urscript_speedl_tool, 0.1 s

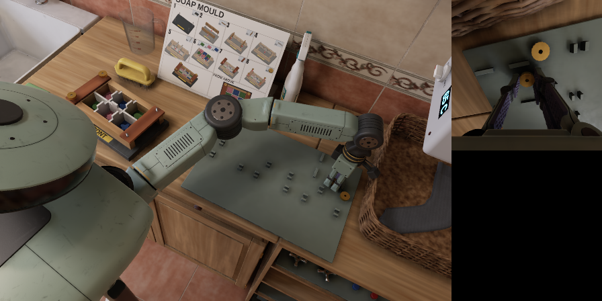R 397 881 512, 0 100 0, -64 0 -77, 25. Base. Camera 911, 6 82 57, 100 -7 0

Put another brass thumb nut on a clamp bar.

speedl(in_tool([-0.027, 0.014, -0.100, 0.00, 0.00, -0.09]), a=5)
rq_move(255)
set_base([0.000, 0.000, 0.00])
